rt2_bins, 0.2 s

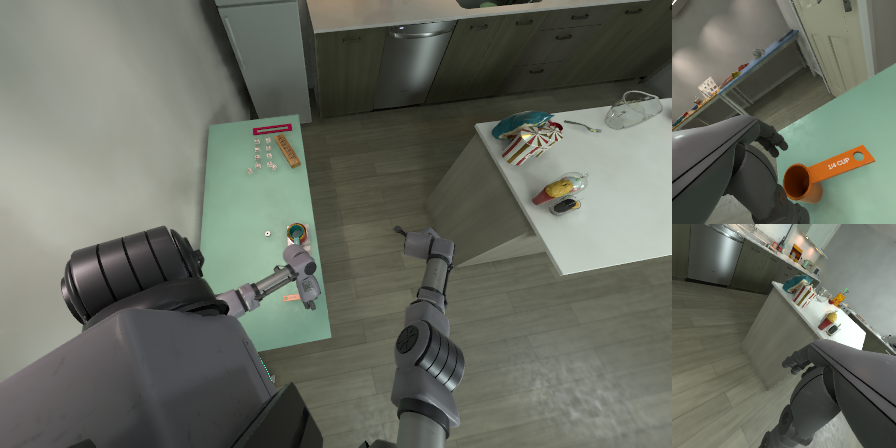R 616 89 207, 0 0 -100, 100 0 0, 96, tips 15 -12 123, 26 105 124, 5 106 125, -16 106 122, -40 102 103. L 163 200 86, 0 0 -100, 28 96 0, 75, tips 15 -2 124, 25 -92 126, 5 -92 125, -11 -40 66, -27 -37 59. Base. Camera 195 48 1030, 24 33 -92, 81 -59 0

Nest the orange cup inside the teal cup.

0 128 128 128 128 128 128 0 128 128 128 128 128 128 128 128 128 128 128 128 128 128 128 128 128 118 128 128 128 80 128 125 128 128 131 128 128 130 128 128 128 128 128 128 128 128 128 128
